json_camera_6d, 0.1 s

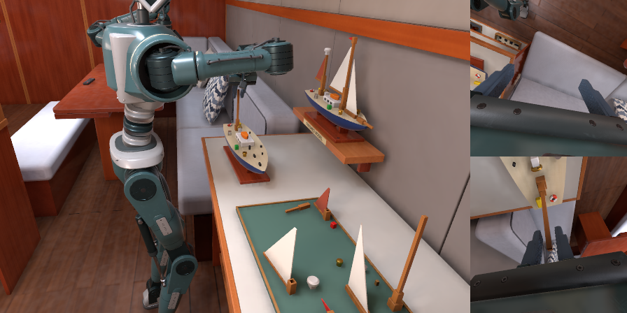R 13 -257 1366, -14 56 82, -97 8 -22, 22. L -322 -472 1541, -1 90 44, -36 -41 84, 110. Base. Camera 629, 2 -90 -44
{"right": {"position": [0.013, -0.257, 1.366], "rotation": [0.190, 0.823, -0.536, -0.972, 0.082, -0.220], "gripper": 0.022}, "left": {"position": [-0.322, -0.472, 1.541], "rotation": [-0.933, 0.145, -0.331, -0.361, -0.411, 0.837], "gripper": 0.110}, "base": [0.000, 0.000, 0.000]}

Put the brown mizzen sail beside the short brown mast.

{"right": {"position": [0.013, -0.266, 1.361], "rotation": [0.190, 0.822, -0.536, -0.972, 0.082, -0.219], "gripper": 0.022}, "left": {"position": [-0.322, -0.471, 1.541], "rotation": [-0.933, 0.145, -0.331, -0.361, -0.411, 0.837], "gripper": 0.110}, "base": [0.000, 0.000, 0.000]}
